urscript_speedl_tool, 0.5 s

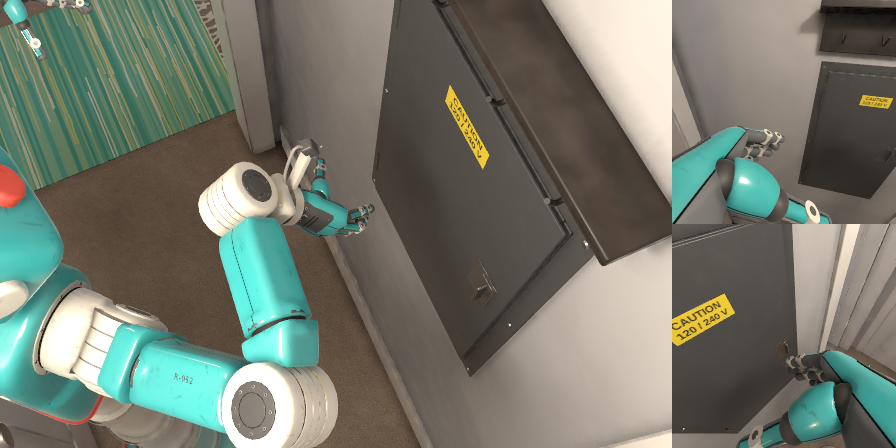R 17 828 352, 31 60 74, 70 38 -60, 63, tips 10 -8 81, 14 69 82, 3 70 83, -8 70 80, -19 69 68. L -301 762 517, 68 57 -46, -54 -2 -84, 63, tips 10 8 81, 14 -69 82, 3 -70 83, -8 -70 80, -19 -69 68. Camera 2363, 1 94 35, 100 -1 0

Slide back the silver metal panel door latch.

speedl(in_tool([-0.021, 0.062, 0.028, -0.10, 0.01, 0.01]), a=5) # right
rq_move(102) # right
set_thumb([0.000, 0.030, 0.001]) # right
set_index([0.000, -0.032, 0.002]) # right
set_middle([0.000, -0.030, 0.000]) # right
set_ring([0.000, -0.029, 0.001]) # right
set_little([0.000, -0.021, 0.008]) # right
speedl(in_tool([-0.008, 0.010, -0.012, 0.01, 0.00, -0.01]), a=5) # left
rq_move(0) # left
set_thumb([0.000, 0.000, 0.000]) # left
set_index([0.000, 0.000, 0.000]) # left
set_middle([0.000, 0.000, 0.000]) # left
set_ring([0.000, 0.000, 0.000]) # left
set_little([0.000, 0.000, 0.000]) # left
